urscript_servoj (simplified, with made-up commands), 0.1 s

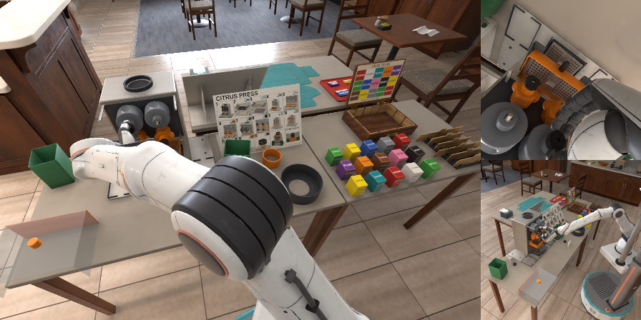R joints -74 36 82 125 -37 99, 444 741 321, 82 58 1, -4 7 -100, 30, tips 22 40 177, 34 93 179, 8 91 178, -15 61 80, -31 59 72. Torso joints 501. Base. Camera 15 187 827, 63 23 -74, 34 -94 0
servoj([-1.2997, 0.6291, 1.4233, 2.1751, -0.6393, 1.7312])
rq_move(199)
set_thumb([0.022, 0.040, 0.177])
set_index([0.034, 0.093, 0.179])
set_middle([0.008, 0.091, 0.178])
set_ring([-0.015, 0.061, 0.080])
set_little([-0.031, 0.059, 0.072])
set_torso([0.501])
set_base([0.000, 0.000, 0.0000])

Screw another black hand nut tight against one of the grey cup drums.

servoj([-1.3541, 0.7311, 1.2886, 2.2489, -0.9547, 1.5711])
rq_move(181)
set_thumb([0.022, 0.036, 0.177])
set_index([0.034, 0.098, 0.179])
set_middle([0.008, 0.098, 0.178])
set_ring([-0.014, 0.057, 0.084])
set_little([-0.030, 0.057, 0.077])
set_base([0.000, 0.000, 0.0001])
